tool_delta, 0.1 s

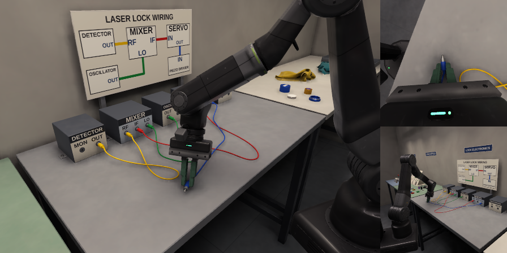R -6 445 554, -9 94 -33, -97 0 26, 12. Base. Camera 462, 0 44 90, 100 0 0

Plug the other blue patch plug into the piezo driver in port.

R505500483500500501488 B500500500
